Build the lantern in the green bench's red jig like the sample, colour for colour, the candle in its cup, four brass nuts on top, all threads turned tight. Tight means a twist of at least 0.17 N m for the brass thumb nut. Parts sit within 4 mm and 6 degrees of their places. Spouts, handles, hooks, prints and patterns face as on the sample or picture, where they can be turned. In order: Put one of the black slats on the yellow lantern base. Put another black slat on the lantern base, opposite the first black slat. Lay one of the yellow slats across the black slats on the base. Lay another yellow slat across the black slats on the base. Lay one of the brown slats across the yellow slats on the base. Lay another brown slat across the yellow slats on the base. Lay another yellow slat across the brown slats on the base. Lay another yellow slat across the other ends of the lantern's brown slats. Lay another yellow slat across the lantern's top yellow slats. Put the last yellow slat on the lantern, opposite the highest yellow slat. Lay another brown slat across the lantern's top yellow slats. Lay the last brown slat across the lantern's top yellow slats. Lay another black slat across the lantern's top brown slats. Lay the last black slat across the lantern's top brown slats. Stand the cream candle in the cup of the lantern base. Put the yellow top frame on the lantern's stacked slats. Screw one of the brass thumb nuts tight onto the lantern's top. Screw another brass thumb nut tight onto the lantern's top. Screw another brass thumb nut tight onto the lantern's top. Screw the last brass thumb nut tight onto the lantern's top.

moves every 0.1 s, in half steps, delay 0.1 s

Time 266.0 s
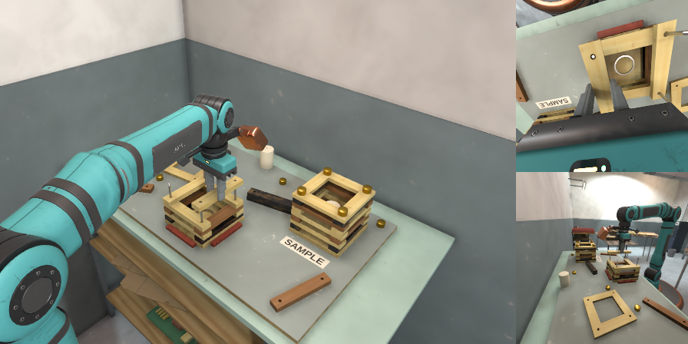C535 R478665453500600500424500565028

R499556497
R501544498
R501526498502500501500
R501516498
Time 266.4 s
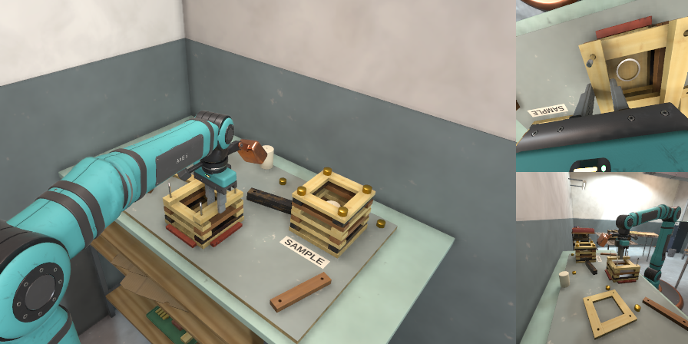C535 R478675453500600500424500565028

R499506497
hold
hold
R499498497500500500513
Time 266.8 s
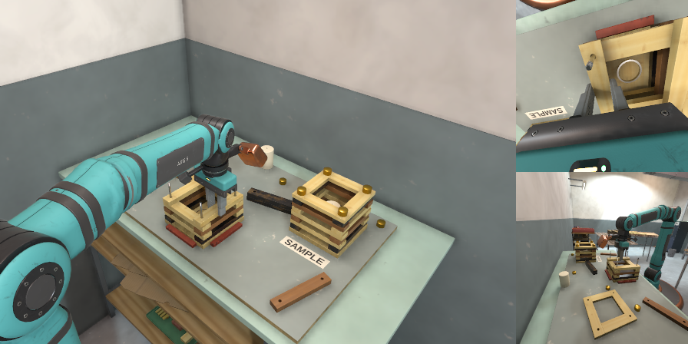C535 R478677453500600500424500565028

hold
hold
R500498500
R500496500
R501482498
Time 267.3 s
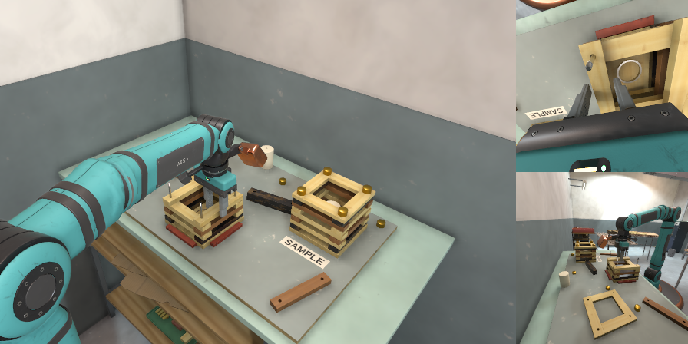C535 R478677453500600500424500565041

R502466494
R516446478500504500500
R536438458500506500500
R560450432500510500500
